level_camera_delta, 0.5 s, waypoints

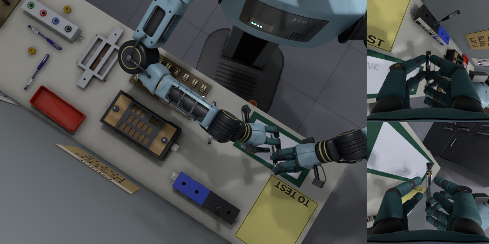R 260 1042 56, 73 67 -17, 69 -69 22, 22, tips 19 -19 131, 19 19 131, -19 19 131, -19 -18 131. L 273 1023 -9, -69 69 -22, -72 -67 15, 3, tips 19 10 130, 19 -9 130, -19 -10 130, -19 11 131. Base. Camera 1186, -1 99 11, 100 1 0

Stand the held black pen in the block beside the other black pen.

R435481524504503504502t500499500i500501500m500501500r500500500 L473492467479518502497t500490496i500517491m500517492r500482491 B500500500
